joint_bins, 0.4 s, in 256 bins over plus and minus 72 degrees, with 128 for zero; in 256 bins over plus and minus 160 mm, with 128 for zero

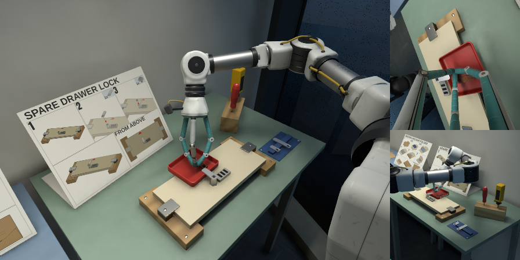R joints 103 36 -100 92 -61 82 -74, 480 -16 83, -32 28 -91, 52 -75 -41, 0, tips 0 -6 199, 5 3 199, -6 4 199. Torso joints 245. Base. Camera 84 406 625, 56 -59 -58, -71 -71 3

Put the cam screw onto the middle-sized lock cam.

113 128 135 114 143 134 99 0 128 128 128 128 128 128 128 128 128 128 128 128 128
